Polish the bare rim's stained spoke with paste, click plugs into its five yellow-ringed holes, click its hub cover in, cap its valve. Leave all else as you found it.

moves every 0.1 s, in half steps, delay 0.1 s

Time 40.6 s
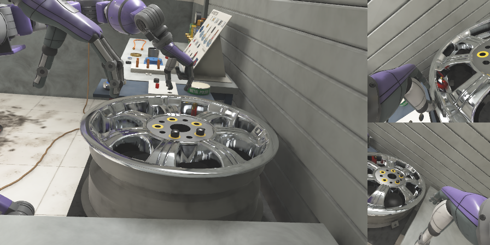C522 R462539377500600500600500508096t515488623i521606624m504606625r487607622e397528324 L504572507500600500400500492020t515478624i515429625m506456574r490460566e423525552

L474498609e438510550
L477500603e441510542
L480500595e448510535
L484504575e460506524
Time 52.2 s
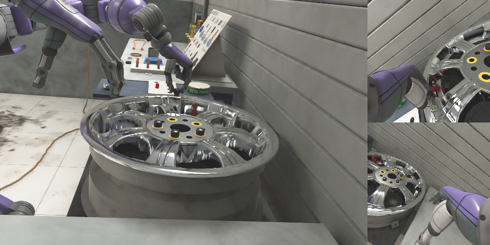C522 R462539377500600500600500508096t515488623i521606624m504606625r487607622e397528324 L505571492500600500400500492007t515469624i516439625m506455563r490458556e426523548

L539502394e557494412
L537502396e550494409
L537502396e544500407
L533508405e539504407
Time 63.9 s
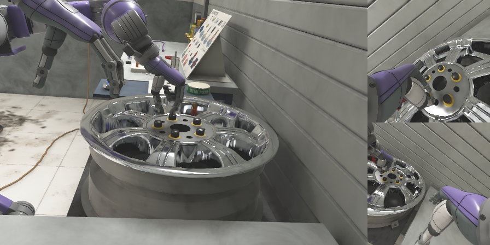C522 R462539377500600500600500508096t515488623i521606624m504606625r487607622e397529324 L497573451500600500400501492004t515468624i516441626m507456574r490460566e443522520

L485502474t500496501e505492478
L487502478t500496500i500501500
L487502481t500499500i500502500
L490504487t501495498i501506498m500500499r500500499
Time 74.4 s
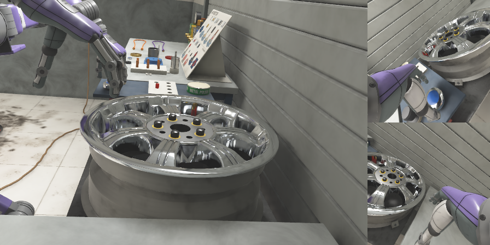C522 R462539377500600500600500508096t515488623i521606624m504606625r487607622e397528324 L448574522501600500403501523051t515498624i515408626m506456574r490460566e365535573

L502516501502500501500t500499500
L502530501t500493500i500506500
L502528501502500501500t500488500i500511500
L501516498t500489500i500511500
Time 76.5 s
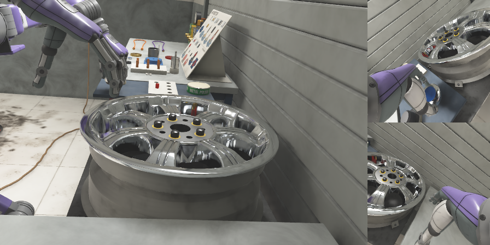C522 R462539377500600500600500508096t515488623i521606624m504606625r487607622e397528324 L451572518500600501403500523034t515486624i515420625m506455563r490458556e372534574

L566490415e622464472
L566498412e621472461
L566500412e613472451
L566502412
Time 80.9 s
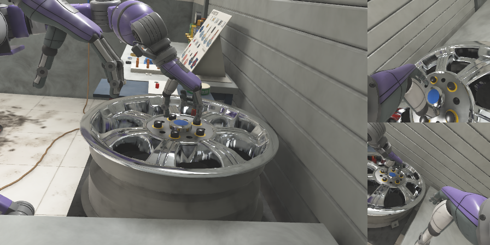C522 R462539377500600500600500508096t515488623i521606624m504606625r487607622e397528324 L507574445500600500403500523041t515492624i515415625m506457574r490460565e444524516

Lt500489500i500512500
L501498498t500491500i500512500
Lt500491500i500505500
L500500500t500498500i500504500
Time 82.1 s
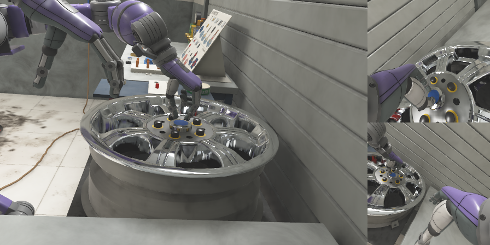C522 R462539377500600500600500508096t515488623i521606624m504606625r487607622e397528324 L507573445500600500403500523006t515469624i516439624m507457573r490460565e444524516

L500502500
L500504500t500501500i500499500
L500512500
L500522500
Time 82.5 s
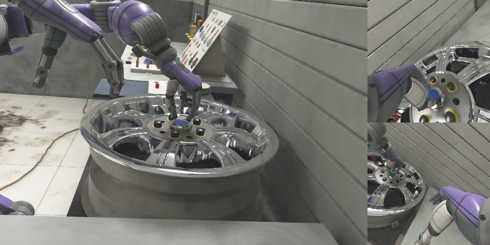C522 R462539377500600500600500508096t515488623i521606624m504606625r487607622e397528324 L507574445500600500403500523011t515472625i515435625m507457574r490460566e444525516

L500530500
L499534502
L500534503
hold
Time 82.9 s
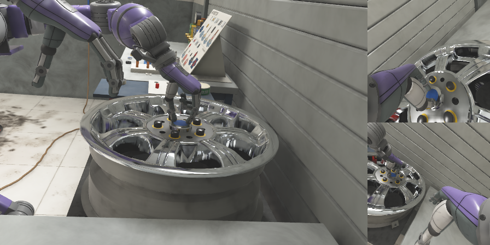C522 R462539377500600500600500508096t515488623i521606624m504606625r487607622e397528324 L507575445501600499403501523012t515473624i515435625m507457574r490460566e444526516

hold
L502504501t501503500i500494501e500490497
L501476506i500493501
L494464526
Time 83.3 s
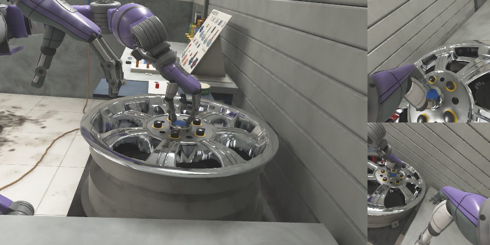C522 R462539377500600500600500508096t515488623i521606624m504606625r487607622e397528324 L507575445500600499403500523012t515473624i515434625m507457574r490460566e444525516

L485466552500500500500t500501500i500499500
L480482580i500501499
L479492597e465498585
L477496603i500501500e454498589
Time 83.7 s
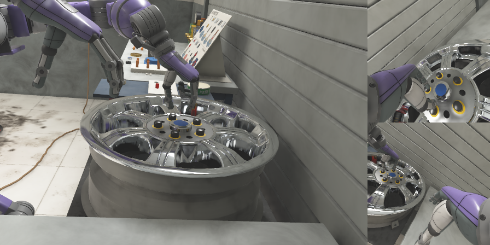C522 R462539377500600500600500508096t515488623i521606624m504606625r487607622e397528324 L505570454500600500403500523018t516476624i515430626m507457574r490460566e441523525

L475496602e449496583
L474496603500498500500
L475496604
L475496604
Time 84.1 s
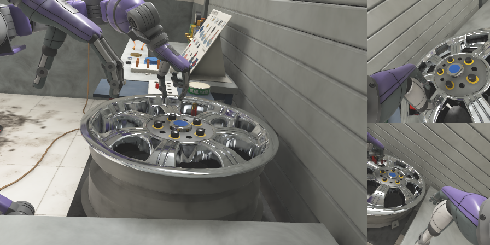C522 R462539377500600500600500508096t515488623i521606624m504606625r487607622e397529324 L500569475500600500403501523017t515476624i515430626m507457574r490460566e431523542

L475498604
L475498604e436510558
L475498602e435506550
L475496604e432506547
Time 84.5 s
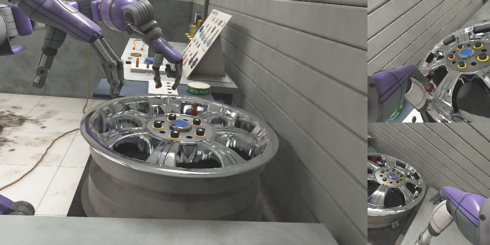C522 R462539377500600500600500508096t515488623i521606624m504606625r487607622e397528324 L494568497501600500403501522017t515476624i515430626m507457574r490460566e417525557

L475498604500498503500e433512543
L477502596e438512534
L478512586
L484520570
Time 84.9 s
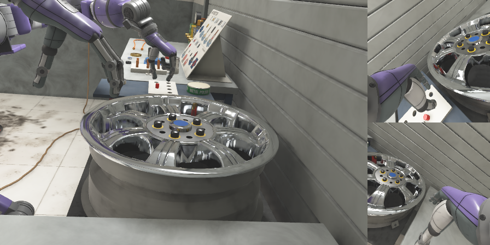C522 R462539377500600500600500508096t515488623i521606624m504606625r487607622e397528324 L489568518500600499402500522017t515476624i515430626m507457574r490460566e404527565

L490524546
L495522522
L498516506
L500508500
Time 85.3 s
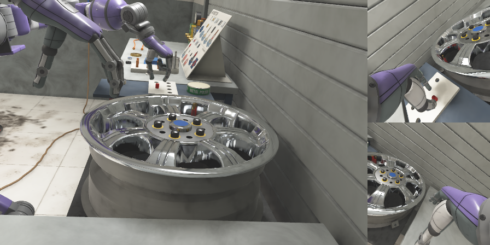C522 R462539377500600500600500508096t515488623i521606624m504606625r487607622e397528324 L487572529499600500402500522017t515476624i515430626m507457574r490460566e397530568

hold
hold
hold
L500514500501498498500t500495500i500506500
L500528500t499489500i500511500
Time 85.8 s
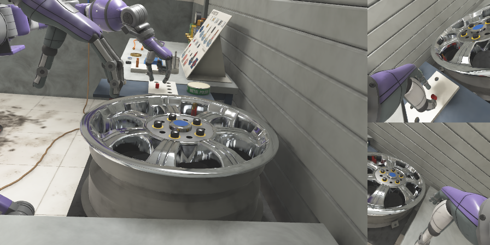C522 R462539377500600500600500508096t515488623i521606624m504606625r487607622e397528324 L487573529499600500402499522017t515476624i515430626m507457574r490460566e397530569

L499526502t499491500i500509500
L499514502t500495499i500505498m500500499r500500499
L500504500t501500500i500503500m499500500r500500501
Lt500501500i500501500r500500501
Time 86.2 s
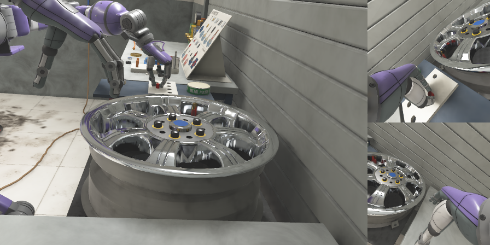C522 R462539377500600500600500508096t515488623i521606624m504606625r487607622e397528324 L487578529500600500402500521003t515467624i516440625m507457574r490460566e396532569

Lt501496499i501505499m500500499r500500499
Lt500494499i501506498m500500497r500500497
hold
Lm500500497r500500497
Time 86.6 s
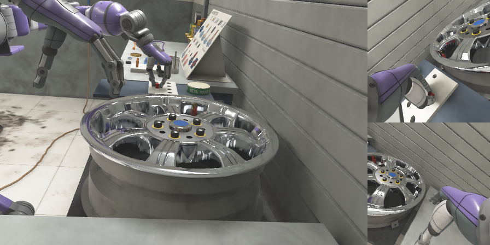C522 R462539377500600500600500508096t515488623i521606624m504606625r487607622e397528324 L487578529500600500402500521002t515466624i516442625m506456573r490460565e396532569

Lm500500497r500500497
Lm500500497r500500497
L500498500m500500497r500499498
L500488500
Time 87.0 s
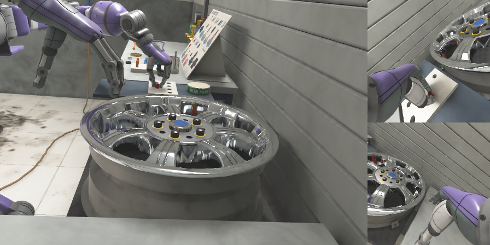C522 R462539377500600500600500508096t515488623i521606624m504606625r487607622e397528324 L487578529500600500402500521002t515466624i516442625m506456569r490460561e396532569

L503476497498500499500
L513468482498500493500m500500499r500499499
L527468465498500490500
L545474446499500489500e545484480
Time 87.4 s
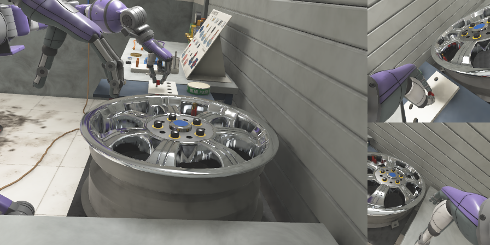C522 R462539377500600500600500508096t515488623i521606624m504606625r487607622e397528324 L488574527502600499402502521002t515466624i516442625m506456567r490459560e397531568

L556484432497500487500e558486471
L564492423497500487500e566490464
L561498423497500487500
L564498423496500486500
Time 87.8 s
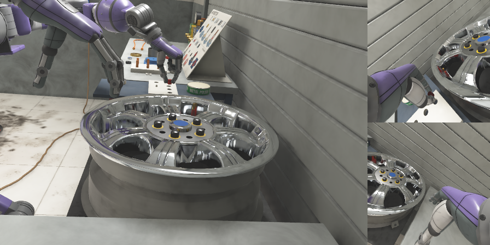C522 R462539377500600500600500508096t515488623i521606624m504606625r487607622e397528324 L499570514510599498403510521002t515466624i516442625m506456567r490458559e408529563

L562500426496500486500
L554504433499500486500
L543506445499500486500
L529510465496500486500
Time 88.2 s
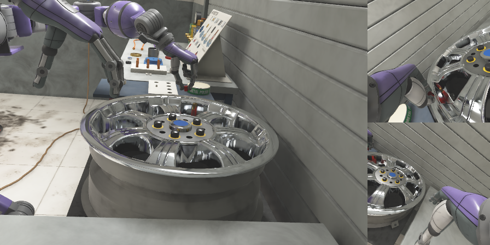C522 R462539377500600500600500508096t515488623i521606624m504606625r487607622e397528324 L512570499519598496404519520002t515466624i516442625m506456567r490458559e421529554

L517512480496500486500t501495498e509506492
Le500502500
L501502496
hold
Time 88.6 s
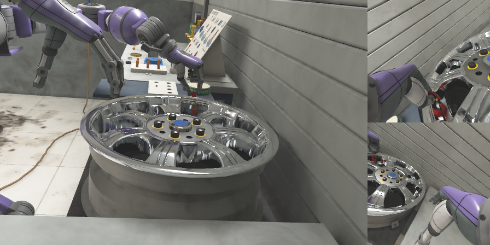C522 R462539377500600500600500508096t515488623i521606624m504606625r487607622e397528324 L516572494527596494406528520002t515466624i516442625m506456567r490458559e424531552

L500502500
L500504500
L499518502
L499532502
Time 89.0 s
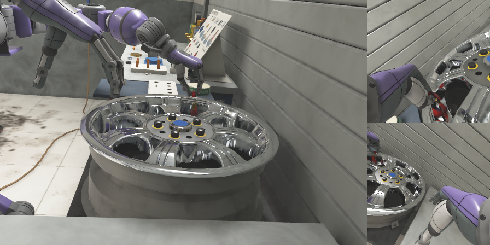C522 R462539377500600500600500508096t515488623i521606624m504606625r487607622e397528324 L516572494527596494406528520002t515466624i516442625m506456567r490458559e424531552

L499530502
L500520500
hold
L504502498
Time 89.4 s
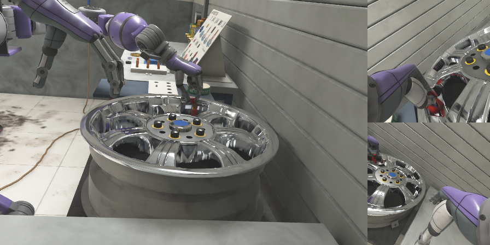C522 R462539377500600500600500508096t515488623i521606624m504606625r487607622e397528324 L516577494527596494406528520002t515466624i516442625m506456567r490458559e424534552

L504502498
L507504498500500503500
L507502501503500515500
L508502499507500529500
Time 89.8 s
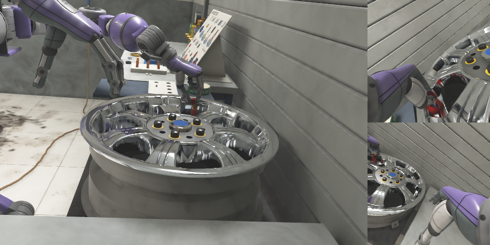C522 R462539377500600500600500508096t515488623i521606624m504606625r487607622e397528324 L517578494527596494406527520002t515466624i516442625m506456567r490458559e424534551

L510498498509500536500
L508500496509500536500
L504502498505500522500
L501506498
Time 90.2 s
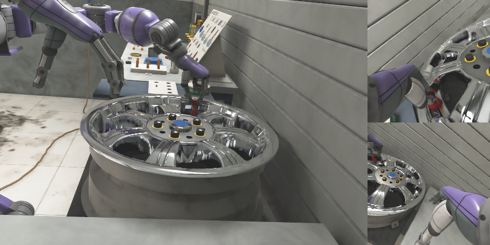C522 R462539377500600500600500508096t515488623i521606624m504606625r487607622e397528324 L518578494504600499402504521002t515466624i516442625m506456567r490458559e431530543

L500504500502500501500
Le503494497
L500500500500500500500
hold
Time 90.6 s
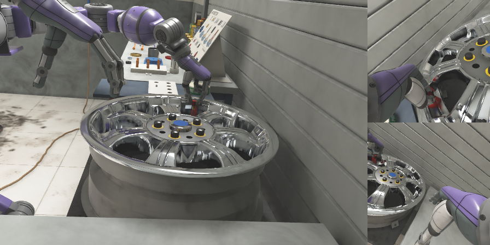C522 R462539377500600500600500508096t515488623i521606624m504606625r487607622e397528324 L518579493500600500402500521002t515466624i516442625m506456567r490458559e432529542

L499500502500494500500t502494498i501506498
L499506502500458500500t502491498i501508498m500500498r500500498e508518491
L500508500500418500500i501509497r500499498e522524471
L500508500500392500500m500500497r500499498e532510449
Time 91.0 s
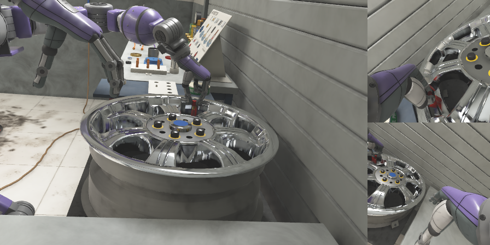C522 R462539377500600500600500508096t515488623i521606624m504606625r487607622e397528324 L518579494500600500401500510001t516465624i516442625m506456566r490458559e433530541

L498504499500382500500m500499498r500499498e544498425
L498502499501446498500t502491497m500499498
L500502497503538500500
L500502500500598500500
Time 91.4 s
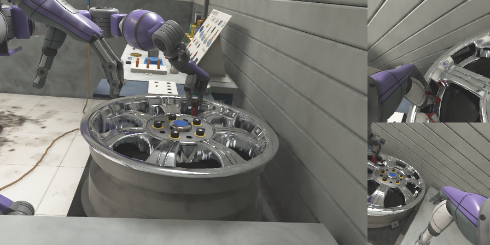C522 R462539377500600500600500508096t515488623i521606624m504606625r487607622e397528324 L518580493500600500414500449001t515465624i516442625m506455563r490457556e439532531

L499502502500612500500e467512556
L500502500500610500500
L500500497500602500500
L498500499497598500500
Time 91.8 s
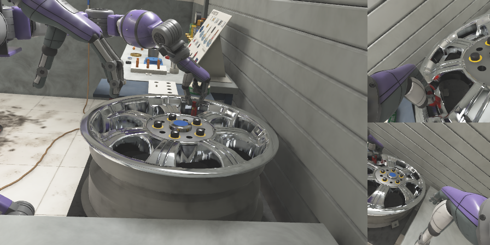C522 R462539377500600500600500508096t515488623i521606624m504606625r487607622e397528324 L518580494500600501402499519001t517465624i516442625m506455563r490457556e433534542

L500500500497596500500
L500502500500598500500t499492498i502510497
L500502497498586499500
L498500496498554499500
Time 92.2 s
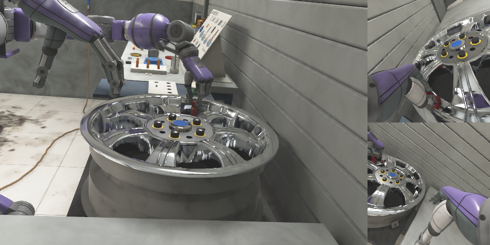C522 R462539377500600500600500508096t515488623i521606624m504606625r487607622e397528324 L518580493499600500435500576001t517465624i516442625m506455563r490457556e435539538

L498500499
hold
Lt500493498i500506498
Lt501496499i500503499m500500501r500500501
